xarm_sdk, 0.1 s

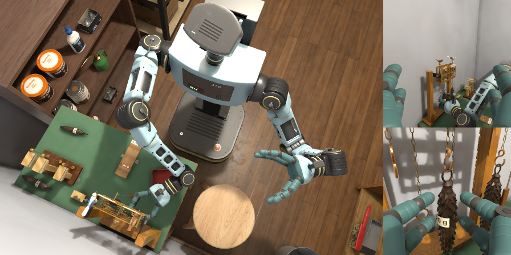R 632 -68 159, 85 -52 -3, -52 -86 1, 31, tips 18 -23 131, 19 24 131, -19 25 131, -19 -24 131. L 389 277 436, 55 -82 18, -83 -55 0, 112, tips 19 66 131, 19 -66 131, -19 -66 131, -19 66 131. Base. Camera 555 115 1237, -26 -11 -96, -37 93 0
right.set_servo_cartesian([632.1, -68.2, 158.8, 156.4, -87.9, -7.7])
right.set_gripper_position(236)
right.move_thumb(18.5, -23.2, 130.8)
right.move_index(18.6, 24.1, 130.7)
right.move_middle(-18.6, 24.6, 130.9)
right.move_ring(-18.6, -24.1, 130.8)
left.set_servo_cartesian([389.3, 277.2, 436.2, 0.7, -79.5, 123.0])
left.set_gripper_position(850)
left.move_thumb(18.6, 66.1, 131.0)
left.move_index(18.6, -66.1, 131.0)
left.move_middle(-18.6, -66.2, 131.0)
left.move_ring(-18.6, 66.1, 131.0)
base.move(0.0, 0.0, 0.0)

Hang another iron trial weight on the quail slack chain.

right.set_servo_cartesian([616.8, -58.7, 159.1, 156.6, -87.9, -7.9])
right.set_gripper_position(241)
right.move_thumb(18.5, -23.5, 130.4)
right.move_index(18.6, 24.6, 130.7)
right.move_middle(-18.6, 23.9, 130.9)
right.move_ring(-18.6, -24.4, 130.7)
left.set_servo_cartesian([389.2, 277.3, 436.2, 0.4, -79.6, 123.3])
base.move(0.0, 0.1, 0.0)
